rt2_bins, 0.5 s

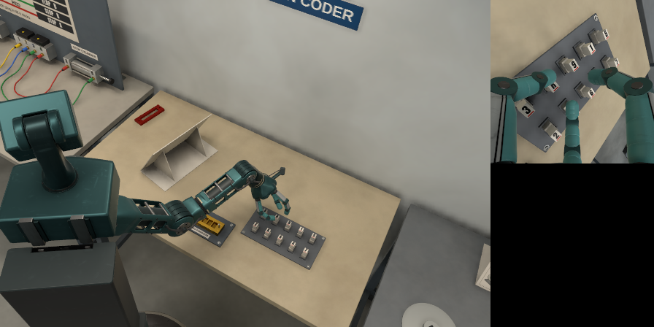R 305 -563 85, -40 -52 -76, -92 22 33, 46, tips 0 -31 152, 27 16 152, -27 16 152. Base. Camera -526 -262 1343, 64 -12 -76, -11 -99 7

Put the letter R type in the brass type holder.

0 129 128 117 128 128 129 181 128 130 128 126 127 128 130 127 128 128 128 128
